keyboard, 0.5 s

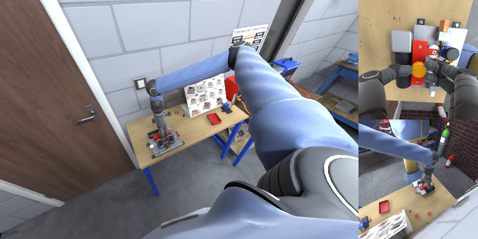R -127 731 579, 1 100 0, 49 0 -87, 26, tips 0 -25 158, 15 23 160, -15 25 160. Base. Camera 815, 0 72 69, 100 0 0

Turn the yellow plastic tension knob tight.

> d1 e52 x15
